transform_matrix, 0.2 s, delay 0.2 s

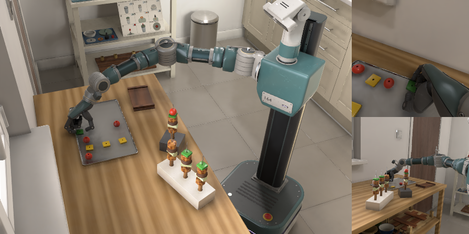R 651 -562 766, 19 29 -94, 82 -57 -2, 21, tips 16 22 107, 17 72 107, 6 44 74, -9 40 66, -22 39 60. Base. Camera 1335 469 1820, -61 -48 -63, -63 78 2
matrix: 0.542 0.820 0.186 0.651 0.766 -0.572 0.291 -0.562 0.345 -0.015 -0.938 0.766; gripper: 0.021; thumb: 0.016 0.022 0.107; index: 0.017 0.072 0.107; middle: 0.006 0.044 0.074; ring: -0.009 0.040 0.066; little: -0.022 0.039 0.060
base: 0.000 0.000 0.000

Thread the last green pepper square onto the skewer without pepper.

matrix: 0.542 0.819 0.186 0.643 0.766 -0.573 0.291 -0.556 0.345 -0.015 -0.938 0.765; thumb: 0.017 0.023 0.107; index: 0.016 0.072 0.108; little: -0.021 0.039 0.059
